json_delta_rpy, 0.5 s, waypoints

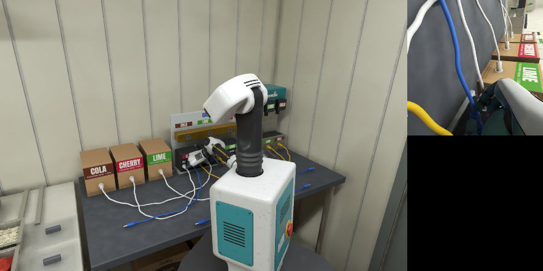R 590 -580 46, 60 -39 -70, 46 88 -10, 4, tips 21 33 106, 18 58 108, 7 45 63, -11 43 56, -22 42 51. Base. Camera -195 542 753, 50 -79 -35, -85 -53 0

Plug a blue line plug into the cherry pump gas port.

{"arm": {"position": {"x": 2.4, "y": -5.1, "z": 1.0}, "rotation": {"roll": -0.3, "pitch": -0.5, "yaw": -0.7}, "grip": 0.00, "thumb": {"thumb_x": -0.8, "thumb_y": 18.0, "thumb_z": -9.9}, "index": {"index_x": 3.8, "index_y": -16.9, "index_z": -10.9}, "middle": {"middle_x": 0.0, "middle_y": 0.0, "middle_z": 0.1}, "ring": {"ring_x": -0.2, "ring_y": 0.1, "ring_z": -0.4}, "little": {"little_x": 0.5, "little_y": 0.0, "little_z": 0.3}}, "base": {"forward": 0.1, "left": -0.1, "turn_left": 0.0}}
